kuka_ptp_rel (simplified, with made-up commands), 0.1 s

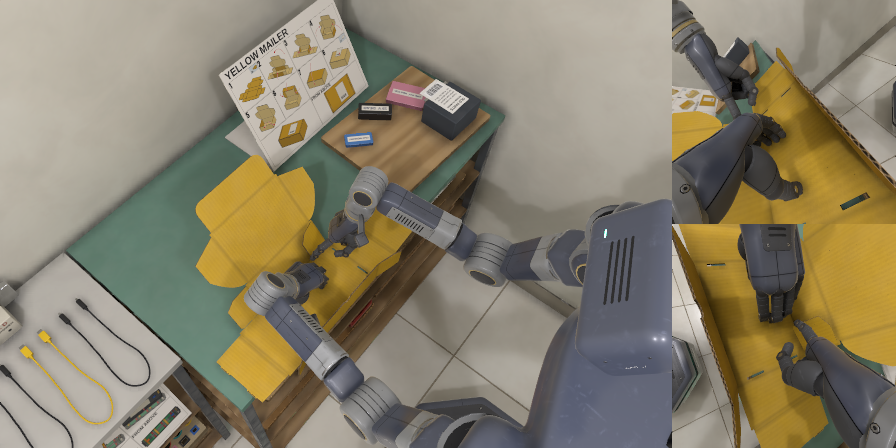R joints 5 40 -19 67 17 -94 -21, 539 -139 832, -34 -24 -91, 74 52 -42, 0, tips 39 83 86, 39 149 88, 5 40 64, -10 38 59, -21 38 54. L joints -10 42 2 49 35 -83 -87, 561 19 797, 9 -1 -100, 3 100 -1, 72, tips 13 -2 124, 20 -89 125, 4 -89 125, -13 -90 122, -27 -91 108. Torso joints 590. Base. Camera 148 424 2039, 33 -41 -85, -78 -63 0

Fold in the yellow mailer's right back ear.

R: PTP_REL {A1 1.00, A2 -0.36, A3 0.14, A4 1.70, A5 0.23, A6 -1.39, A7 -1.14}
R: SET_index({index_x -6.5, index_y -0.4, index_z 0.5})
L: PTP_REL {A1 -0.02, A2 0.04, A3 -0.01, A4 -0.08, A5 -0.01, A6 0.04, A7 0.00}
L: GRIP(67.8)
